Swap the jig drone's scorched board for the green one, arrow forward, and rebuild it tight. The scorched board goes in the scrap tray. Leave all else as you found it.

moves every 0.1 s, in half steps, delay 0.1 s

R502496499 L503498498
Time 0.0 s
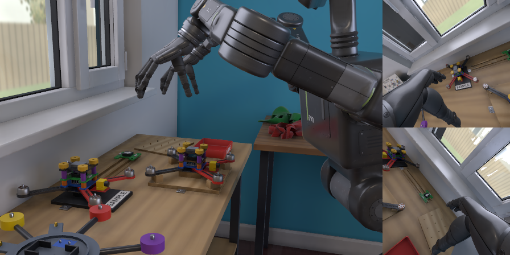C513 R493551604500600500400500491096t515488623i521606624m504606625r487607622l472604602e591494630 L487536493500600500600500509096t515512623i521394624m504394625r487393622l472396602e530503419

R503490498e500510509 L503490498e496506505
R503476498501500502500e502520520 L506476499501500502500e493510508
R503458498e500518525 L506458499e493506513
R504444500e497510523 L506444499e495498516
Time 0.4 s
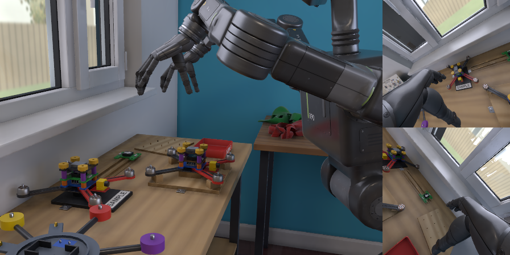C513 R493546604499600500400499491096t515488623i521606624m504606625r487607622l472604602e592497633 L488532494500600500600500509096t515512623i521394624m504394625r487393622l472396602e529504420

R503444498500500500500e494500517 L503444498e498492517
R503452496e493492513 L501454497e500490516
R501460497e494484510 L500462496e502486512
R501458497e496478509 L501460497e503484514
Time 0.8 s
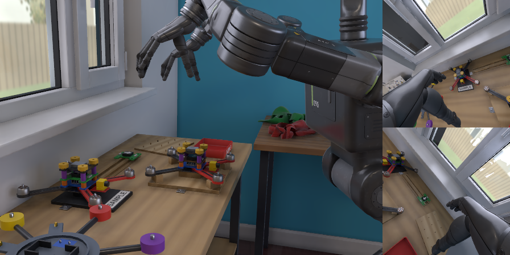C513 R493536604499600500400499491096t515488623i521606624m504606625r487607622l472604602e590495635 L488522493500600500600500509096t515512623i521394624m504394625r487393622l472396602e530502423

R501456497e495472507 L501456497e503484517
R501454497e496466505 L499456498e502488520
R499464498e498464504 L499464498e501494518
R499480498e497478502 L499482498e498510522
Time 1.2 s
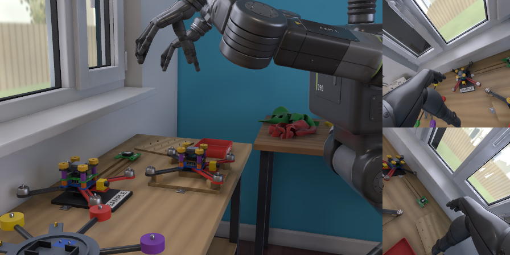C513 R493528604499600500400499491096t515488623i521606624m504606625r487607622l472604602e590488636 L487514493500600500600500509096t515512623i521394624m504394625r487393622l472396602e530499426

Re497496502 L499496498e497518515
R501500497499500498500 L501502497499500498500
hold
hold
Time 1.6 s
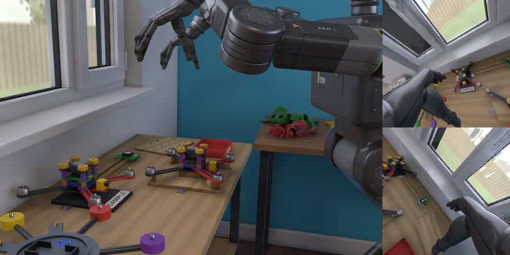C513 R493528604500600500400500491096t515488623i521606624m504606625r487607622l472604602e589487636 L487514493501600500600499509096t515512623i521394624m504394625r487393622l472396602e530502428

hold
hold
Ri499500500m500491500r500498500
Ri497500500m500470494r500475500l501490505
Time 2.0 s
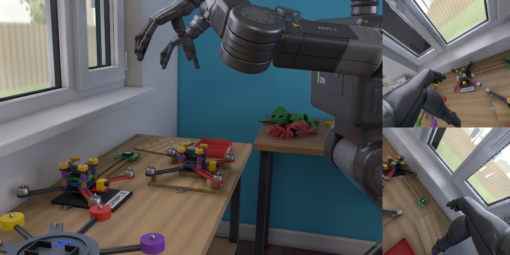C513 R493528604500600500400500491096t515488623i521606624m504604625r487606622l472604602e589487636 L487513493501600500600499509096t515512623i521394624m504394625r487393622l472396602e530502428

Ri495500500m501448474r501445484l504460505
Ri495500500m502451454r502442458l507438483
Rm502472459r502465448l506450456
Rm501492477r501489468l503478457
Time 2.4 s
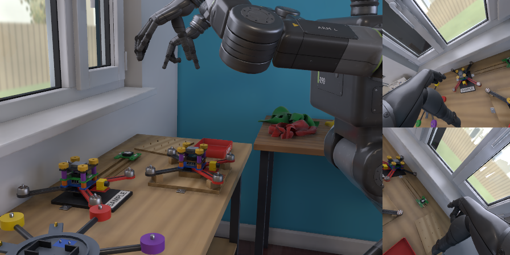C513 R493528604500600500400500491073t515488623i516605624m505547588r489544591l478548596e589487636 L487513493501600500600499509096t515512623i521394624m504394625r487393622l472396602e530502428

Rl500499478
Rm500500498r501500498l500501494
Rr501500498l501500498
Rr500500498l501500498
R503500489501498502500t500505502i500489502r500500497l500501497 L503498489
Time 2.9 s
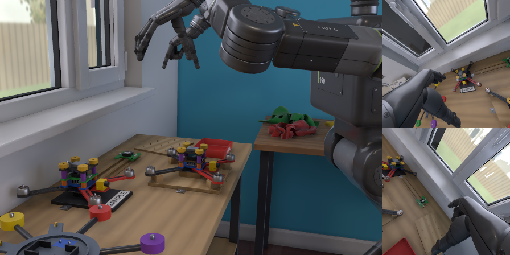C513 R493528604500600500400500491072t515488623i515605624m506544575r490540569l479538562e589487636 L487513493501600500600499509096t515512623i521394624m504394625r487393622l472396602e530502428

R502504476501496502500t500511502i500483502 L508498473e508490470
R503512452501490502500t500511501i500485501 L512498445e522472437
R505520428500484500500t500512500i500489500 L517498417e537460408
R506528405500480500500t500509500i500489500 L525496389e557454385
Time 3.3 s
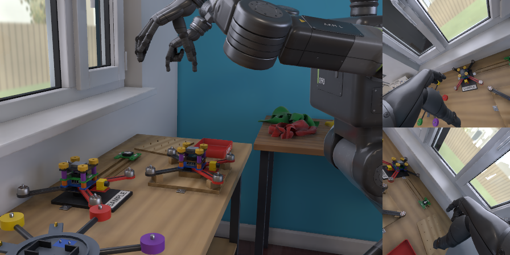C513 R493531596499600500401499485049t515501625i515587626m506544575r490540567l479539560e587484635 L489513485500600500600500509096t515512623i521394624m504394625r487393622l472396602e534497417

R507536390500476500500t500511500i500489500 L531500368e573470374
R505536382500474500500t500511500i500490500 L531496356e581496379
R506538381500474500500t500510500i500495500 L531498352e586518387
R505542382500474500500t500509500i500497500 L531500352e593526397
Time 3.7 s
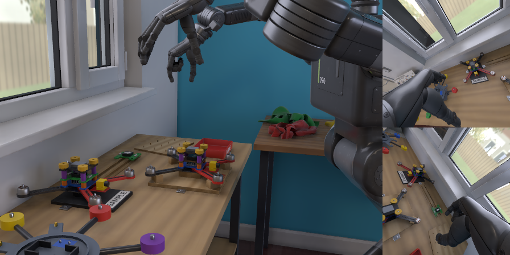C513 R494538574500600501405500468030t515514625i515575626m506544575r490540567l479539560e577474629 L495513457500600500600500509096t515512623i521394624m504394625r487393622l472396602e549496392

R506546384498472501500t501512498i502484496m500500498r500501498l500500499 L534498352
R504546390498474501500t500499500i500499500m500500499r500500499l500499500 L533496355
R506550398498476501500t500501500i500501500 L532500353
R504550413498478501500t499499500i499507501m500500501l500500501 L530500354
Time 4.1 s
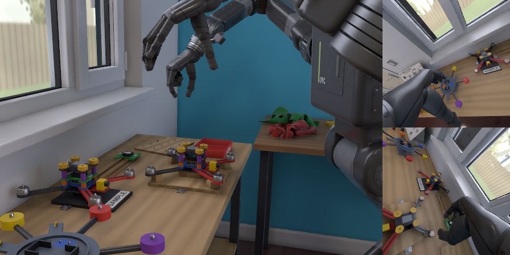C513 R495548552500600501412501452023t515519624i516570625m506544573r490540566l479539559e562467618 L501514428500600500600500509096t515512623i521394624m504394625r487393622l472396602e570501375

R504550429498480501500 L530498359
R502546451498484501500 L527498377
R503542469498488501500 L523498402
R501532486498492501500 L516498431
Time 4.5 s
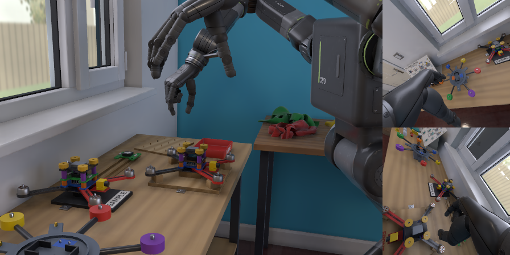C513 R495558540500600500419500442022t515521624i515573625m506544574r490540566l478539560e551469611 L506514403500600501600500509096t515512623i521394624m504394625r487393622l472396602e588504368

R500522496 L511496459
R500512500501498502500 L505496481
R501506502 L503498494
R501502502 L501498497
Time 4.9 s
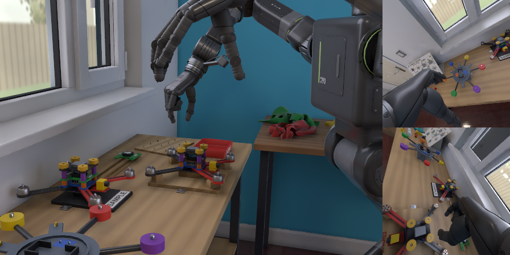C513 R495561539500600501420500440022t515521624i515573625m506544574r490540566l478539560e549471610 L507514397501600500600499509096t515512623i521394624m504394625r487393622l472396602e591505367

hold
hold
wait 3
R501496502 L502496503
R502496503
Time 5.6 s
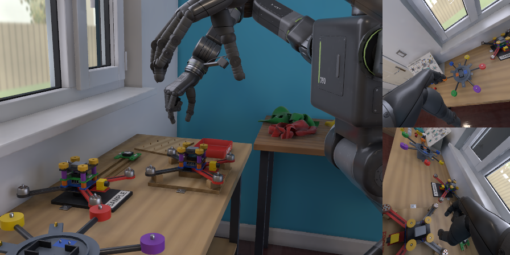C513 R495562539499600501420500440022t515521624i515573625m506544574r490540566l478539560e549471611 L507514396501600500600499509096t515512623i521394624m504394625r487393622l472396602e591505367

L502496503
hold
hold
hold
R501510493500482500500e493504495
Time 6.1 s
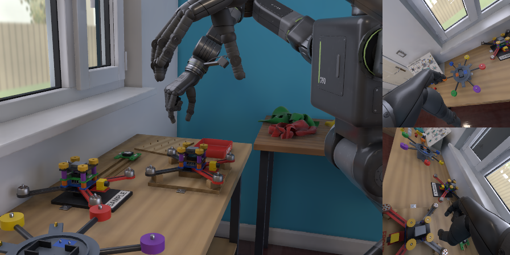C513 R496561539499600501420500440022t515521624i515573625m506544574r490540566l478539560e549471611 L507514397501600500600499509096t515512623i521394624m504394625r487393622l472396602e591504367

R503524485499464498500e483512491
R505534481499452498500e475520489
R506536478498452501500e474538499
R506538478498448501500e475566512
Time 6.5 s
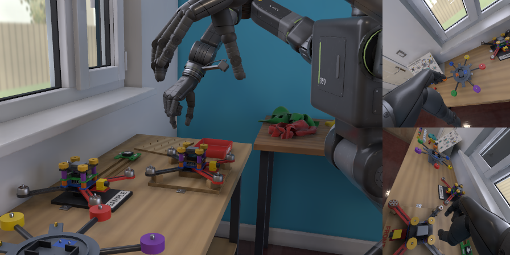C513 R496566536500600500436501423022t515521624i515573625m506544574r490540566l478539560e545475609 L507513397500600500600499509096t515512623i521394624m504394625r487393622l472396602e591504367

R507544480500442500500
R505544484500442500500e478590517
R503542489498454501500e479562503
R502536495498472501500e480520486
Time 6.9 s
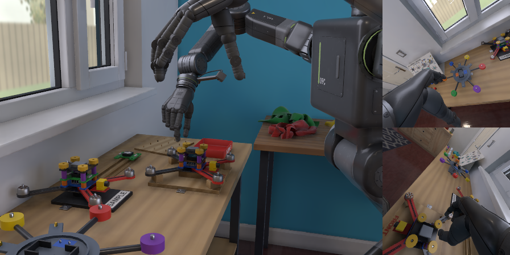C513 R497575532500600500468500405022t515521624i515573625m506544574r490540566l478539560e540490611 L507513397501600500600499509096t515512623i521394624m504394625r487393622l472396602e591504367

R502526499e488500486
R503514501501496502500e491500489
R503504501e496494493
R504504502e496494493
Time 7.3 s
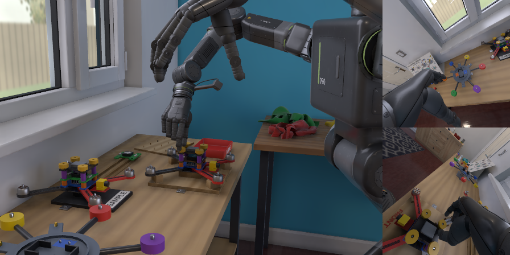C513 R497580531500600500477500403022t515521624i515573625m506544574r490540566l478539560e538490609 L507514396501600500600499509096t515512623i521394624m504394625r487393622l472396602e591505367

Re498496497
hold
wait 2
R501500502
R499502503
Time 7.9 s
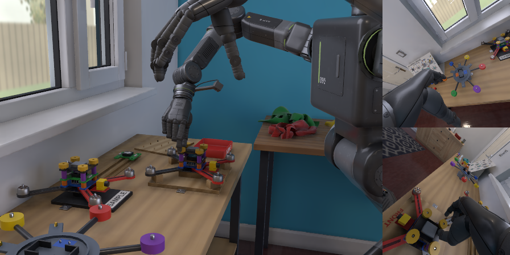C513 R497580531500600500477500403022t515521624i515573625m506544574r490540566l478539560e538490609 L507514397501600500600499509096t515512623i521394624m504394625r487393622l472396602e591505367

R499504503
R500506504
R501506502e498498497
R501506502e496496493 Le500500500
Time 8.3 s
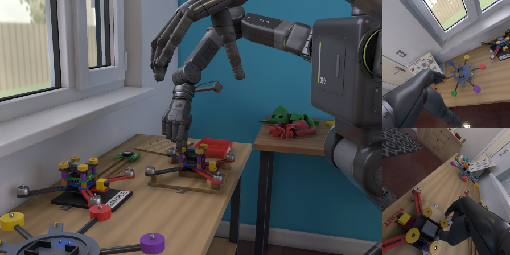C513 R497582532500600500477500403022t515521624i515573625m506544574r490540566l478539560e538491609 L507514397501600500600499509096t515512623i521394624m504394625r487393622l472396602e591505367

R501506502e497494495
R501498502 L501498502
hold
Rt500499501
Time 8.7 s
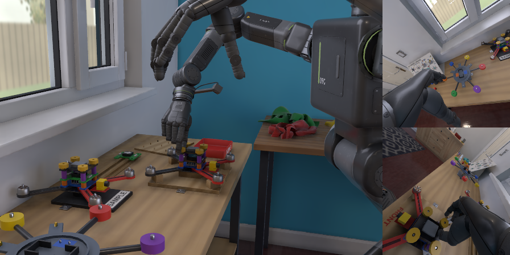C513 R497582532500600500477500403022t515521624i515573625m506544574r490540566l478539560e537490607 L507513397500600500600500509096t515512623i521394624m504394625r487393622l472396602e591504367

hold
hold
hold
R501484502499500498500
R501466502
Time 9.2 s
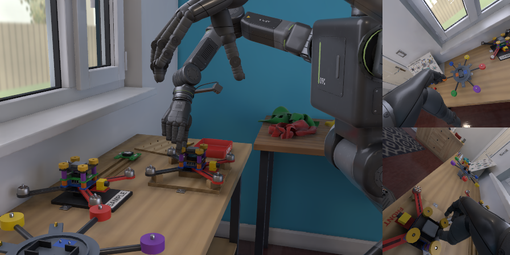C513 R497582532500600500477500403023t515520625i515573625m506544574r490540566l478539560e537490608 L507514397501600500600499509096t515512623i521394624m504394625r487393622l472396602e591505367

R500438504
R503420510500504500500
R509418527500506500500
R515430551500508500500
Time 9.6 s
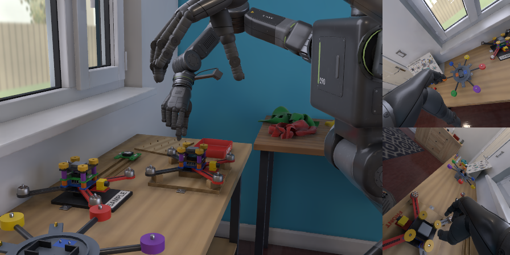C513 R497568534500600500475500403023t515520625i515573625m506544574r490540566l478539560e543483611 L507514397501600500600499509096t515512623i521394624m504394625r487393622l472396602e591505367

R523452581500508500500
R527470600500510500500
R527486600499508498500
R524494587499508498500
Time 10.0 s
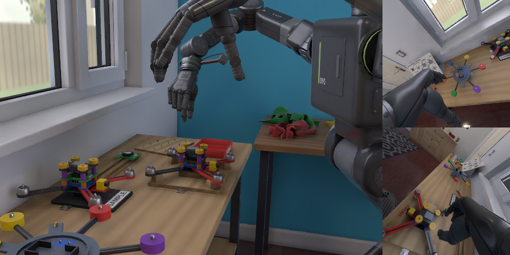C513 R502561551500600499469499405023t515520625i515573625m506544574r490540566l478539560e559485625 L507514397501600500600499509096t515512623i521394624m504394625r487393622l472396602e591505367

R517500562
R510500538
R504498516
hold
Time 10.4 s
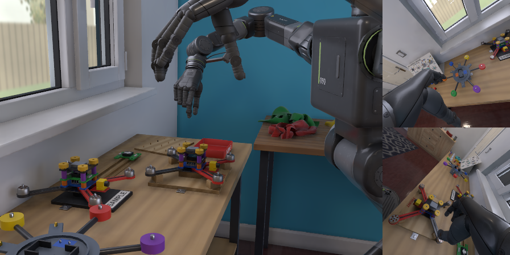C513 R504561560500600499467499406023t515520625i515573625m506544574r490540566l478539560e566489630 L507514397501600500600499509096t515512623i521394624m504394625r487393622l472396602e591505367

hold
R500500500
R501500502500502500500
hold
hold
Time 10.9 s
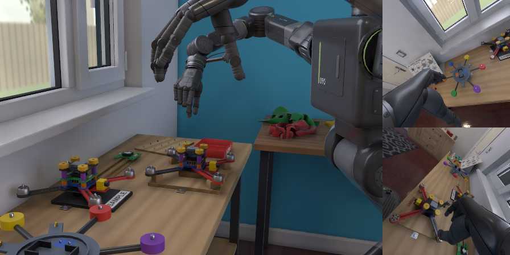C513 R504561560501600499466500406023t515520625i515573625m506544574r490540566l478539560e566489630 L507514397501600500600499509096t515512623i521394624m504394625r487393622l472396602e591505367

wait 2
R499498503
R500498509500502500500
R500496516503506501500
R499496523503508501500
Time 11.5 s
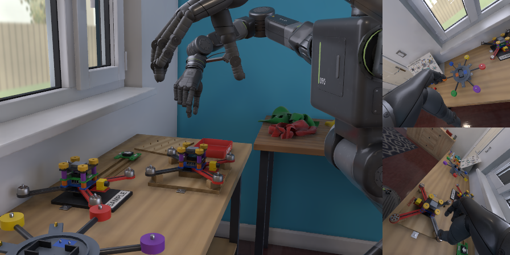C513 R504561561500600500465500406023t515520625i515573625m506544574r490540566l478539560e568489631 L507514397501600500600499509096t515512623i521394624m504394625r487393622l472396602e591505367

R498494529503510501500e521502509
R499496535500512500500e527502510
R501496538502514499500e530506513
R500496541502516499500e530508513
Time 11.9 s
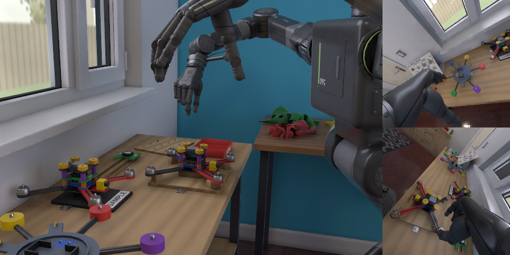C513 R504560567500600501458501409023t515520625i515573625m506544574r490540566l478539560e573490633 L507514397501600500600499509096t515512623i521394624m504394625r487393622l472396602e591505367

R502498545502518499500e533512514
R502500545500520500500e538514515
R505502541498520501500e538524515
R505504536497520499500e536528514
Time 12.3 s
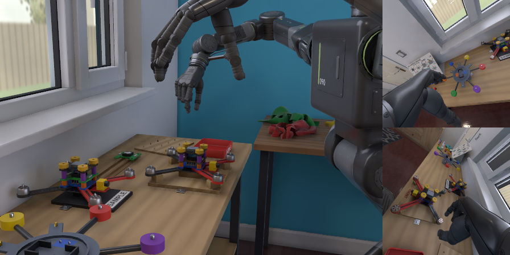C513 R504560576501600501447501415023t515520625i515573625m506544574r490540566l478539560e580494636 L507514397501600500600499509096t515512623i521394624m504394625r487393622l472396602e591505367

R505508534496520498500e529534511
R504512528495518496500e527536510
R504514519494518497500e523544508
R501516511492516498500e521548504
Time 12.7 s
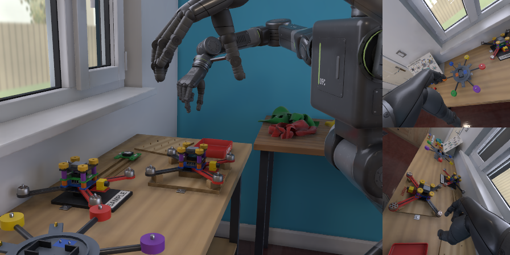C513 R505562582502600497436499423023t515520625i515573625m506544574r490540566l478539560e586501638 L507514397501600500600499509096t515512623i521394624m504394625r487393622l472396602e591505367

R500518500491514496500e512552505
R496518489491512496500e504556500
R494520478491510496500
R489516469491508496500e485552494
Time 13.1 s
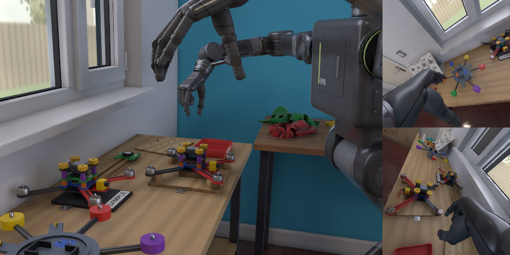C513 R505566582504599491429496430023t515520625i515573625m506544574r490540566l478539560e587514639 L507514397501600500600499509096t515512623i521394624m504394625r487393622l472396602e591506367

R486514460491504496500e474538491
R483512450494502497500e466532489
R483514441494500497500e459546484
R482504439496498498500e456536483
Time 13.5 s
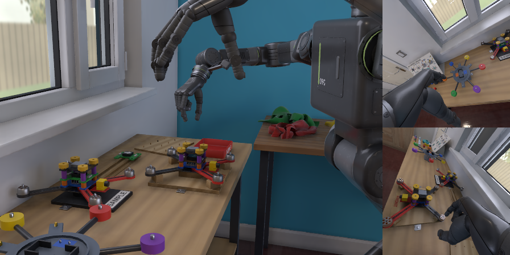C513 R502569573506599485427494432023t515520625i515573625m506544574r490540566l478539560e581522637 L507514397500600500600499509096t515512623i521394624m504394625r487393622l472396602e591505367

R480500436497496499500e453528483
R480496433500494500500e447522479
R481494435501492502500e446514478
R482490436504492502500e445508476
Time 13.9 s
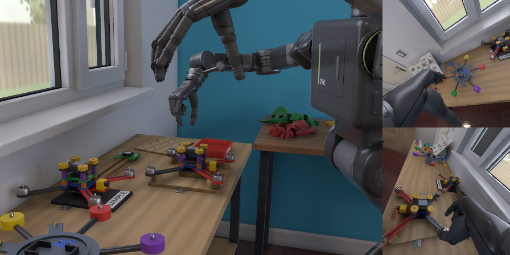C513 R498569560508598484429494430023t515520625i515573625m506544574r490540566l478539560e571527632 L507514397501600500600499509096t515512623i521394624m504394625r487393622l472396602e591505367

R483488441505492504500e444500474
R485486444506494503500e448494477
R486486451506494503500e449490476
R488484454509494504500e451486475
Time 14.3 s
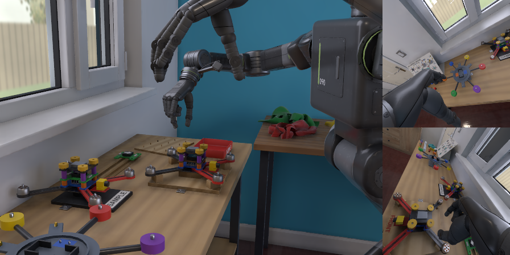C513 R495567548507599488433495426023t515520625i515573625m506544574r490540566l478539560e560526628 L507514397501600500600499509096t515512623i521394624m504394625r487393622l472396602e591505367

R489484460510494506500e458484478
R489484465508494507500e463482480
R491486473507496505500e470482483
R493486476507496505500e473482485
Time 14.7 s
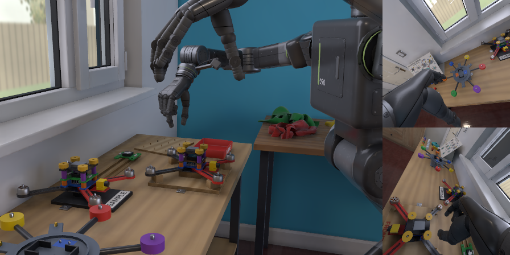C513 R492565541503600494436498423023t515520625i515573625m506544574r490540566l478539560e552523623 L507514397501600500600499509096t515512623i521394624m504394625r487393622l472396602e591505367

R495488482507498505500e480484489
R497490486505498504500e481484488
R497492490504498502500
R499496494
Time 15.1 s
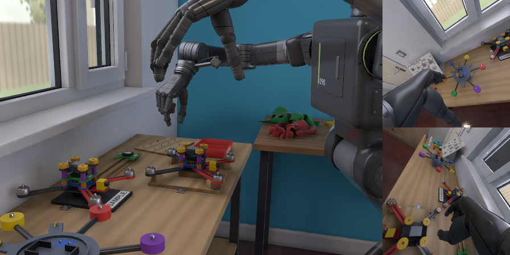C513 R491563537501600499437500422023t515520625i515573625m506544574r490540566l478539560e549520622 L507514397500600500600499509096t515512623i521394624m504394625r487393622l472396602e591505367

R499496498501500502500
R501498502501500502500
hold
hold
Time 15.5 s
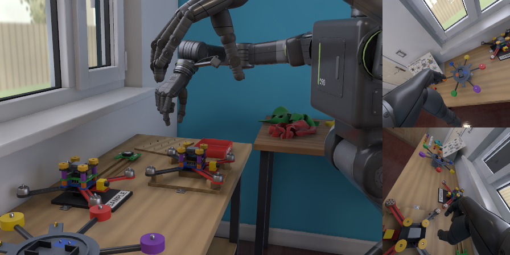C513 R491562537500600500438500422023t515520625i515573625m506544574r490540566l478539560e548520621 L507514397501600500600499509096t515512623i521394624m504394625r487393622l472396602e591505367

R502502499500498500500
R509514495500486500500
R518530487499472498500
R527548482499456498500
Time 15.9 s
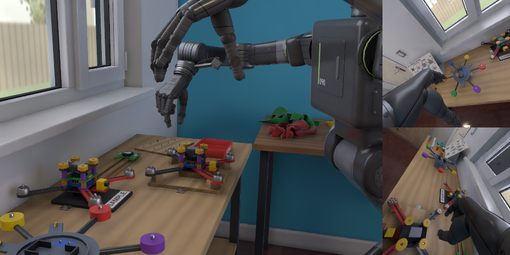C513 R492565535500600500445500416023t515520625i515573625m506544574r490540566l478539560e548521620 L507514397501600500600499509096t515512623i521394624m504394625r487393622l472396602e591505367

R531560478500446500500
R524560482498452501500
R515552489498466501500
R506538499500482500500
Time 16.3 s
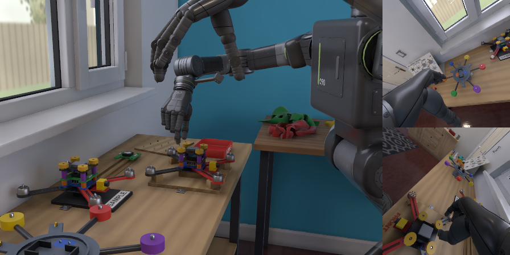C513 R497577532500600500474500404023t515520625i515573625m506544574r490540566l478539560e547527618 L507514397501600500600499509096t515512623i521394624m504394625r487393622l472396602e591505367

R503524501
R501512502500498500500
hold
R501500502
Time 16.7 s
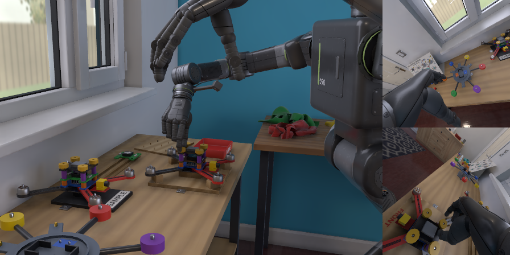C513 R497581532500600500477500403023t515520625i515573625m506544574r490540566l478539560e546528617 L507514397501600500600499509096t515512623i521394624m504394625r487393622l472396602e591505367

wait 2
R501500502
R502502503
R500506504
R502506503e502496503
R501506502
